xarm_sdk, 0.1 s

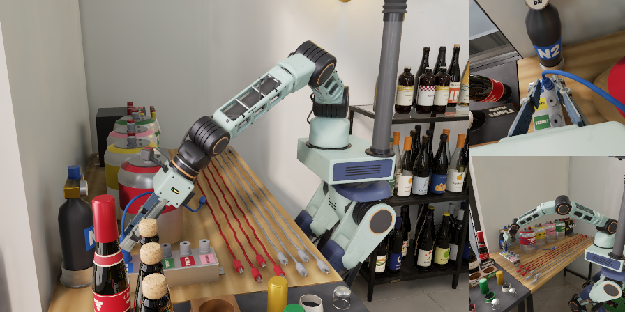R 687 422 99, 64 0 -77, 0 -100 0, 31. Base. Camera 671 1325 551, -22 -93 -29, -97 23 0
arm.set_servo_cartesian([687.4, 422.4, 99.3, -179.8, -39.6, -0.2])
arm.set_gripper_position(189)
base.move(0.0, 0.0, 0.0)

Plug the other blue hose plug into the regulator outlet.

arm.set_servo_cartesian([683.3, 422.3, 101.3, -179.8, -39.6, -0.2])
base.move(-0.1, 0.0, 0.0)
